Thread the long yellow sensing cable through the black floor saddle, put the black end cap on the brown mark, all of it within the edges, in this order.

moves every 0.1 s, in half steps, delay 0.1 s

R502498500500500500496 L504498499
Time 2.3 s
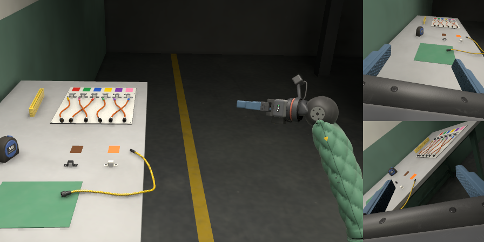C524 R552612529415512551552531579110e644703437 L409611384479511597596519518110e437598206

R494502501500500498500
R478508501497502492487
R454518503494502485500
R428528502491504477489
R411534503488504471500
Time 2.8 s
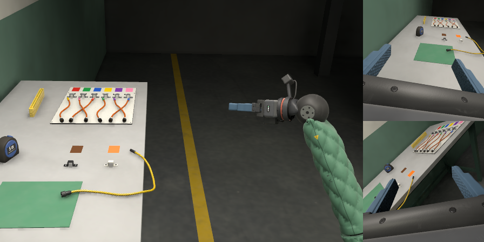C524 R542616530418524552557528577086e640701442 L409612384479511597596519518110e437598206

R406536503488504469490
R408536503487504467500
R407536501487504467489e428468559
R405536501487504467500e419466554
R403538500487504467490e415462553
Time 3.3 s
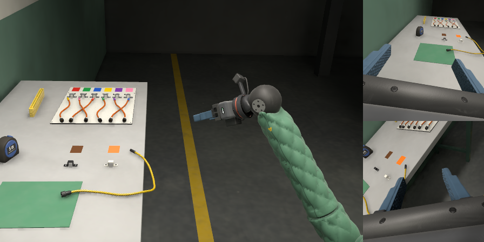C524 R515627530432552551567519572065e623692459 L409612384479512597596519518110e437598206

R403536500487504467500e437446570
R405534499487504467489e469422593
R413536502487506467500e482404604
R417542502487506467496e474396599
R427546500488504471500e471406581
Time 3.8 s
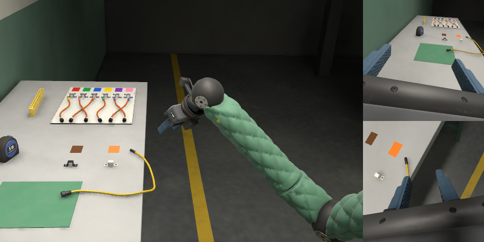C524 R489638531454576546575504567040e612671482 L409612384479512597596519518110e437598205

R437544501491502481500e476424558
R448542501495500493500e485448538
R452546501498498498500e480476515
R464544501
R474536500
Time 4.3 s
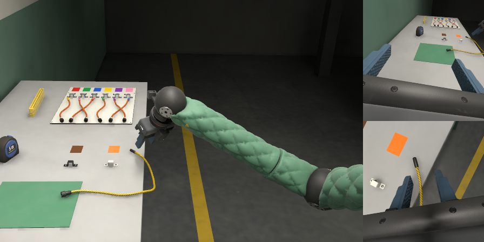C524 R475651531463582544575499566040e608660490 L409611384479511597596519518110e437597205

R486524500
hold
hold
hold
hold
hold
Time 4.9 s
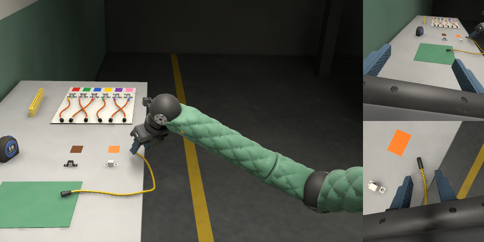C524 R473654531462582543575500566040e607661489 L409612384479511597596519518110e437597205

R504496499
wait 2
R502496500500500500490
R502500498
R502504498500502500479
R504506497498504500500
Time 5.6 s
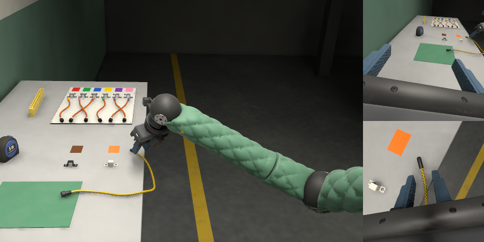C524 R473655531463582544576500565019e607661489 L409611384479511597596519518110e437597205

R504508497e499494504
R504508497500502500500e506486511
R504506499e506484513
R502506500e501490508
R502506500e498496502
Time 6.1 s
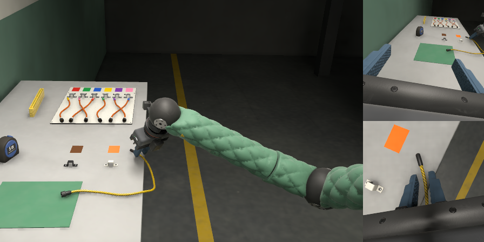C524 R473657531463582544577500564019e609658492 L409611384479511597596519518110e437598205

R502508498
R502508500
R502508502
R502498500
hold
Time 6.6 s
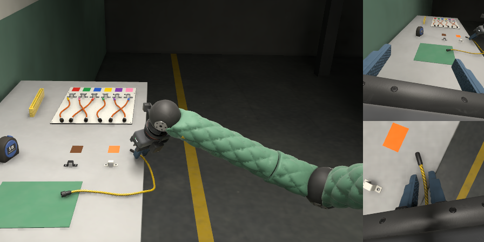C524 R473658530463582544577500564019e610658491 L409611384479511597596519518110e437598205

hold
hold
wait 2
R502496502
R502496502500500500481
hold
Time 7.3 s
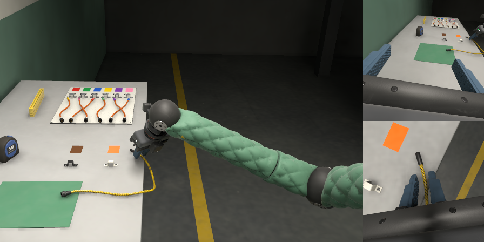C524 R473658530463582544577500564019e610658492 L409612384479511597596519518110e437597205

hold
hold
hold
hold
R498494486500504500500
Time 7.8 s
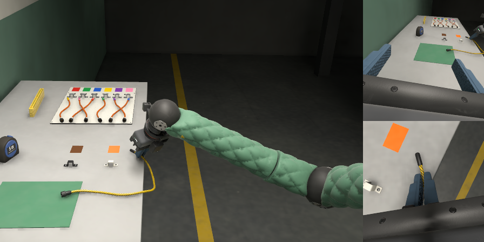C524 R473658530463582544577500564005e610658492 L409611384479511597596519518110e437597205

R490490469500506500500
R480486446500510500500e469482508
R472482429498514500500e465462521
R467480424498518500500e453448525
R458484421498520498500e439436527
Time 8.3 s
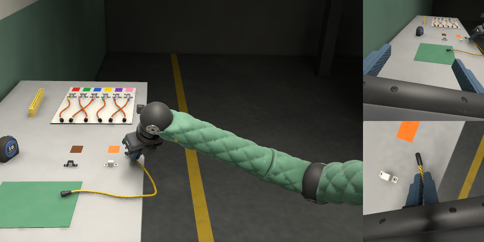C524 R467655518468582547582500557005e602652495 L408612384479511597596519518110e437598205

R455486424498522498500e429430524
R449488424496524499500e418428518
R443490429496526501500e407426511
R438492436496530501500e397424503
R432496445496532499500e390424492
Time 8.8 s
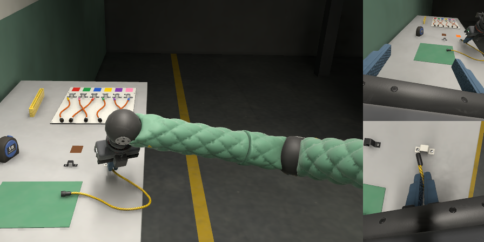C524 R453653498480583551593500536005e581632500 L408612384479511597596519518110e437598206

R427498456496532499500e384420482
R430504474496532501500e391430475
R434506489496530501500e403438471
R446506504498522500500e421448473
R460504514498516500500e444460478
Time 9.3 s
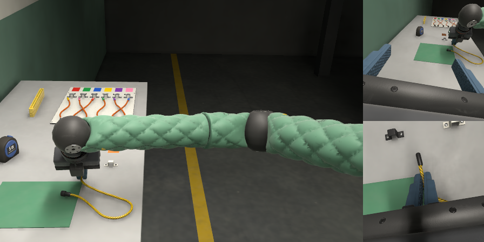C524 R433655490496585552600500508005e556612495 L408612384479511597596519518110e437597206

R469506523498510502500e459480480
R471506524498506502500
R475506526500506502500
R480504519500504500500
R492500511500502500500
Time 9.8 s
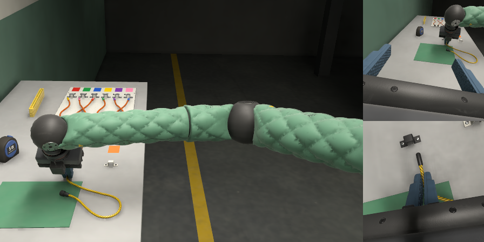C524 R424657496500586551600500499005e548609491 L409612384479511597596519518110e437597205

hold
hold
hold
R502498500
hold
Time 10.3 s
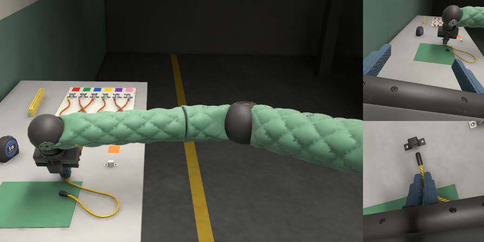C524 R424657497501586551600500498005e548609491 L409611384479511597596519518110e437597205

R500498502
R499498510
R500498516
R501498520
R501498520
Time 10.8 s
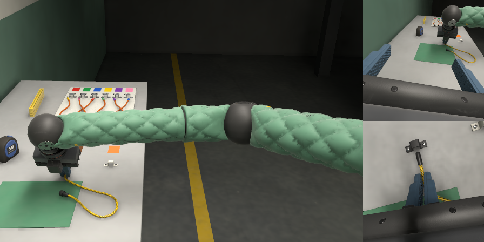C524 R423658499501586551600500498005e548609491 L409612384479511597596519518110e437597205

R501496520
R501496522500498500500
R502496526500496500500
R504498526500494500500
R503498524
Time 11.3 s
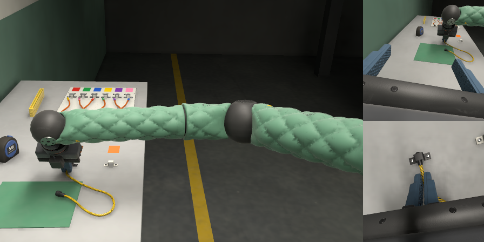C524 R423658505500586551600500500005e549608492 L409612384479511597596519518110e437597205

R503496518500496502500
R501496508
hold
hold
hold
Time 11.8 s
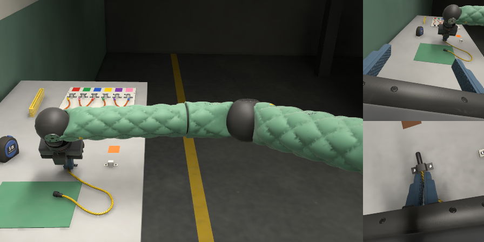C524 R423658508498586551600500503005e550608492 L409611384479511597596519518110e437597205

R502498500500500500513
hold
hold
R504496499
R504490501500500500516
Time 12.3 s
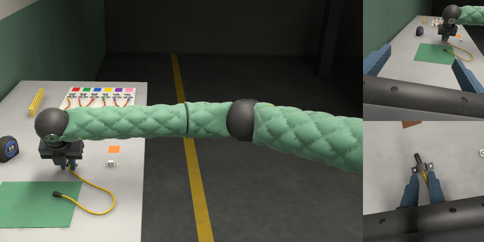C524 R423658508498586551600500503018e550608492 L409612384479511597596519518110e437597205

R503478504
R500472516502498500503
R499478536504494499500
R499484549506490499500
R500490542506492501500
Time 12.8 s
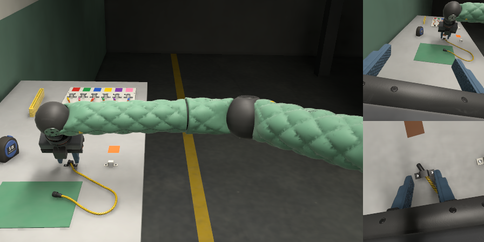C524 R422654514497585553600499506037e551605494 L409611384479511597596519518110e437597205

R502494528504494501500
R502496512
R503496504
hold
hold
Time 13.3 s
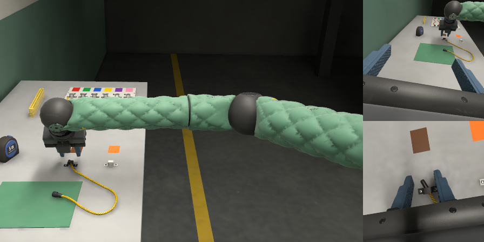C524 R422653519495583555600500510037e552604494 L409612384479511597596519518110e437597205

hold
R502498500500496500500
R500500500498490500494
R498502500494482499500
R498502500492476497489
R498504500490474497500
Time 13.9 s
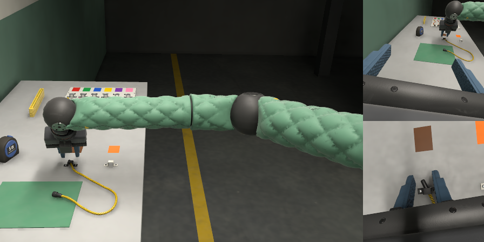C524 R421654519490585551598499522026e554604496 L409611384479511597596519518110e437597205

R498504500490472499497
R498504500492476499500
R498504500494482499500
R498508500
R500514502498498500500
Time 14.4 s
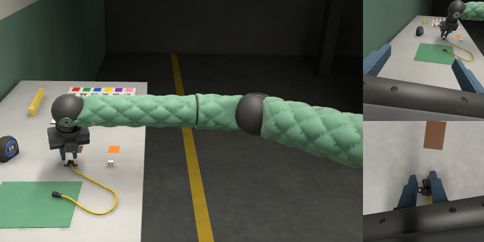C524 R420656519482589543592500539023e557605497 L409611384479511597596519518110e437597205

R502510500
hold
R504496499500500500484
hold
hold
hold
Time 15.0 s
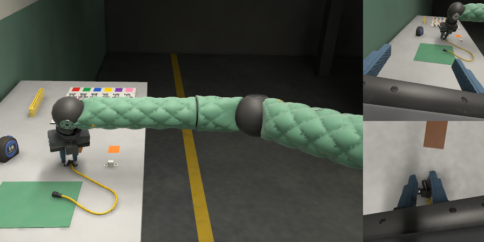C524 R420658519482589542592500540011e557606497 L409611384479511597596519518110e437597205

hold
hold
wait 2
R500496514500502502500
R496494529500506502500
R498492545500510502500
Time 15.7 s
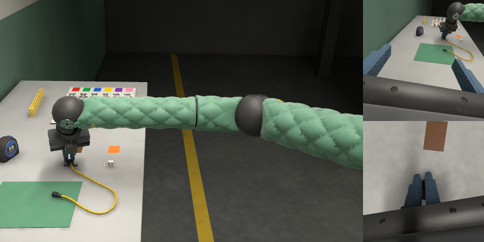C524 R419658522483589542593500538008e556606496 L409611384479511597596519518110e437597205

R502494556502512502500
R505494566502514502500
R507494564502514502500
R507496562504512501500
R505498552504510501500
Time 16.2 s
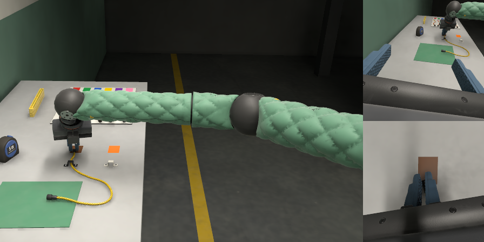C524 R420658539487588546597501526008e553604495 L409611384479511597596519518110e437597205

R504498542
R504498530502502500508
R504500516
R503498504
hold
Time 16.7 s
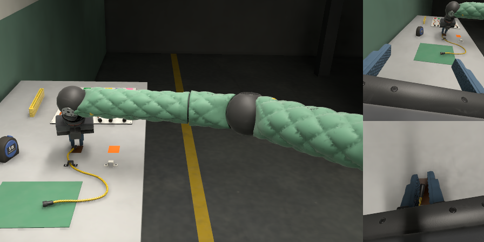C524 R420658546488587547597500523016e551604494 L409611384479511597596519518110e437597205

R502496500500500500522
R503490495
R505482489500500502509
R505480477500506502500
R507484465498512500509
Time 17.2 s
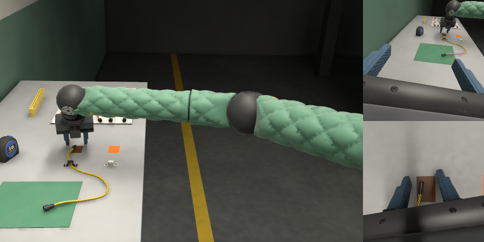C524 R420656543489587548598501522046e552603495 L409611384479511597596519518110e437597205

R507486451498516500500
R508486446500518500505
R507488452500518500500
R507490465500514500500
R505494479
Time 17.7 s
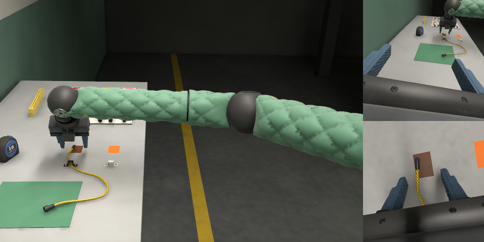C524 R421653531496587549600501507060e551603494 L408612384479511597596519518110e437597205

hold
hold
hold
R499498496502496500493
R495500491504490499475
R490504483506480501500
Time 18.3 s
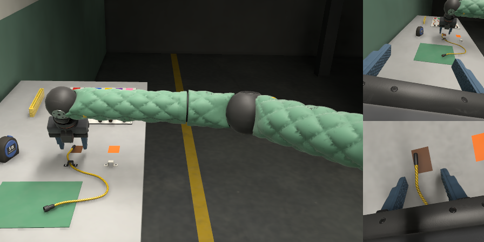C524 R421653529495587549600500509056e551603494 L409611384479511597596519518110e437597205

R487506480508476501477
R488508484508476501500
R490508487506480501500
R495512493504488501500
R497514494
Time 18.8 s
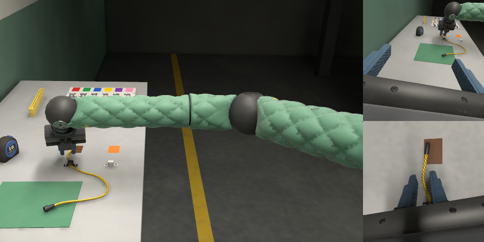C524 R417656525485583553596500528022e553605495 L409611384479511597596519518110e437597205

R501510496
hold
hold
R502496500500498500478
hold
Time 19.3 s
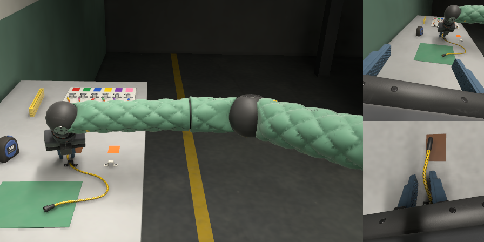C524 R417658525484583553596500529022e553605495 L409611384479511597596519518110e437597205

hold
hold
hold
hold
R502496500500502502500
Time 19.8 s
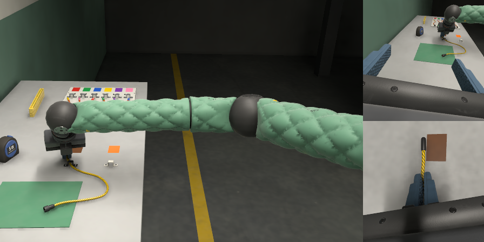C524 R417658525484583553596500529005e553605495 L409612384479511597596519518110e437597205

R504496499500506502500
R504496499500510500500
R504496499500516500500
R504496499500524500500
R504496499500528500500
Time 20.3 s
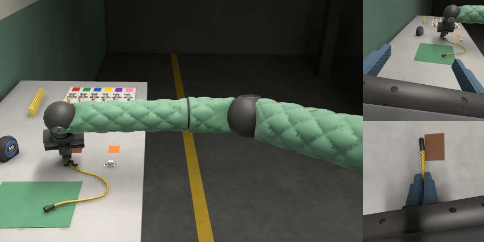C524 R417658525489583555598500520005e549606493 L409611384479511597596519518110e437597205

R504496497500530500500
R506496499500530500500
R506496497502526500500
R506496499502518500500
R504496499500510500500
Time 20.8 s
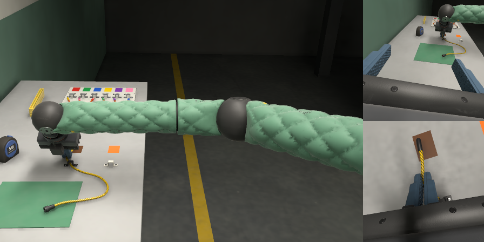C524 R418658524504583556600500494005e543605488 L409612384479511597596519518110e437597205

R502496500500500500500
R502496500500490500500
R502498500500480500500
R500498500498476500500
R500498500498480500500
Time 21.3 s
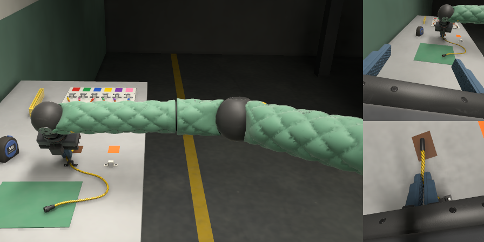C524 R417658524500583556600499502005e545605490 L409611384479511597596519518110e437597205

R502496500500484500513
hold
hold
hold
R502496500500498502514
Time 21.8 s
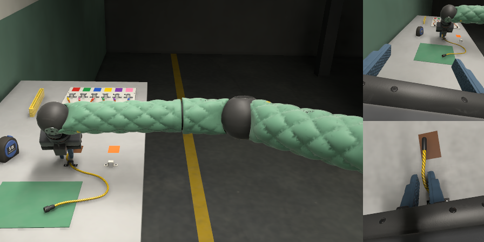C524 R417658524495583556599499511018e547605491 L409612384479511597596519518110e437597205

R504490499500494502500
R507484503500492500521
R514476514500498500500
R520474523498508500508
R522478525498514500500
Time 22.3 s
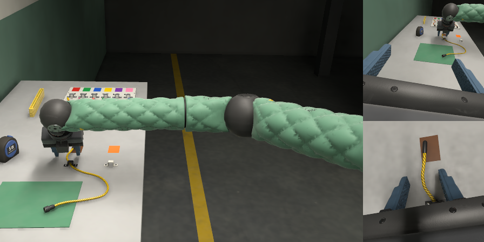C524 R419655526493583556599500513060e550604493 L409611384479511597596519518110e437597205

R519488518500512500500
R512494510500508500500
hold
hold
R504496499
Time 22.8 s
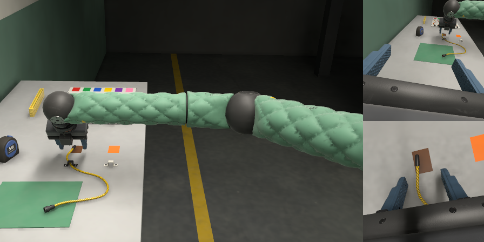C524 R421652530497583555600500506060e550603494 L409611384479511597596519518110e437597205

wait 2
R506486497
R511472494
R522452487
R531436479500498500503
R539426474502492502500
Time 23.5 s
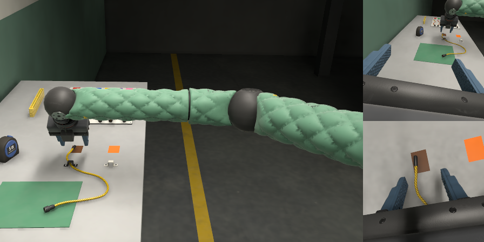C524 R424646528497583555600500506060e555599497 L408612384479511597596519518110e437597205

R544426469504484501506
R549428465504480499500
R553432462504478499500
R551440462504478501500
R546448467504482501504
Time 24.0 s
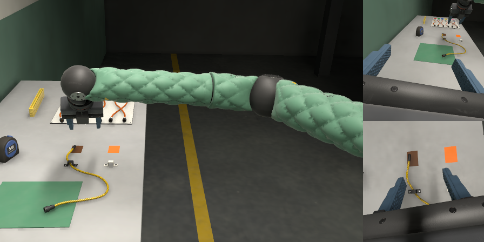C524 R437627518487581558597500523066e571593506 L409611384479511597596519518110e437597205

R533462477502488500500
R520474485500492500500
R511486492500494500500
R506494497500498500500
hold
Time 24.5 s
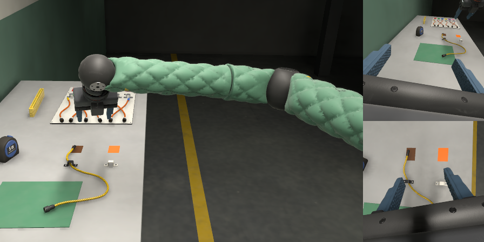C524 R442620513481579557595500532070e576591508 L409612384479511597596519518110e437597205

hold
hold
hold
hold
hold
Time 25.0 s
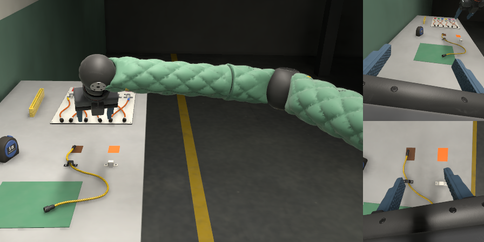C524 R442620514481580557595500531070e576591508 L409611384479511597596519518110e437597205

hold
hold
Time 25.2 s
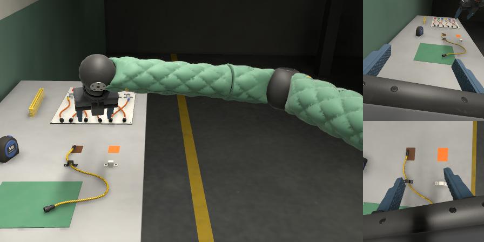C524 R442620514481580557595500531070e576591508 L409611384479511597596519518110e437597205

hold
hold
hold
hold
hold
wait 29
done
